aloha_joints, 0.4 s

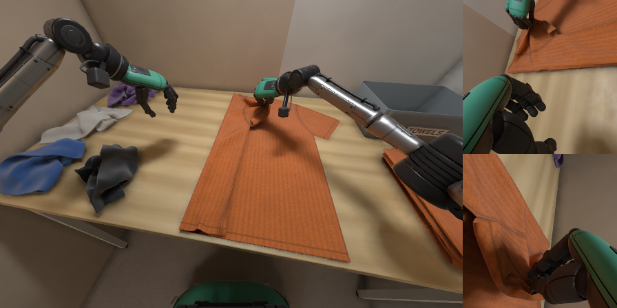R joints 85 31 -65 67 69 -45 -45, 763 -134 69, 55 -18 -81, 40 91 7, 0, tips 15 40 125, 22 51 126, 5 49 126, -13 47 122, -28 49 109. L joints 78 51 -45 96 82 -77 -26, 598 209 143, 16 9 -98, -52 85 0, 40, tips 15 -20 124, 21 -75 126, 4 -74 126, -12 -75 122, -28 -77 109. Torso joints 162. Base. Head 0 34. Camera 188 0 400, 67 0 -74, 0 -100 0
[1.356, 0.898, -0.780, 1.681, 1.428, -1.352, -0.456, 0.41, 0.015, -0.020, 0.124, 0.021, -0.075, 0.126, 0.004, -0.074, 0.126, -0.012, -0.075, 0.122, -0.028, -0.077, 0.109, 1.487, 0.535, -1.141, 1.167, 1.200, -0.779, -0.794, 0.00, 0.015, 0.040, 0.125, 0.022, 0.051, 0.126, 0.005, 0.049, 0.126, -0.013, 0.047, 0.122, -0.028, 0.049, 0.109, 0.162, 0.000, 0.000, 0.000, -0.002, 0.602]

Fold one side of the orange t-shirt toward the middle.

[1.356, 0.898, -0.780, 1.680, 1.428, -1.352, -0.456, 0.41, 0.015, -0.019, 0.124, 0.021, -0.075, 0.126, 0.004, -0.074, 0.126, -0.012, -0.075, 0.122, -0.028, -0.077, 0.109, 1.473, 0.535, -1.143, 1.166, 1.194, -0.765, -0.795, 0.41, 0.015, 0.015, 0.124, 0.022, 0.078, 0.126, 0.004, 0.077, 0.125, -0.014, 0.077, 0.123, -0.028, 0.080, 0.110, 0.162, 0.000, 0.000, 0.001, -0.002, 0.602]
